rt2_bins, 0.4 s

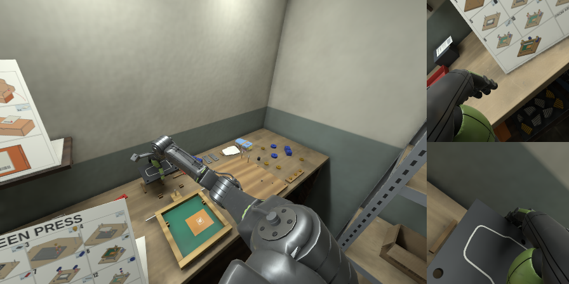R 636 -376 900, 1 0 -100, 96 -28 1, 96, tips 17 -23 116, 21 120 115, 4 120 117, -13 119 114, -28 113 96. L 334 364 965, -1 -1 -100, -91 42 0, 96, tips 15 12 123, 21 -106 124, 4 -106 125, -13 -107 122, -28 -104 102. Base. Head -54 31. Camera 80 -62 1418, 49 -70 -52, -81 -58 1

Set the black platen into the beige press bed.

0 127 124 127 129 128 128 0 128 128 128 128 128 128 128 128 128 128 128 128 128 128 128 127 123 130 129 128 128 0 128 128 128 128 128 128 128 128 128 128 128 128 128 128 128 93 68 89 128 128
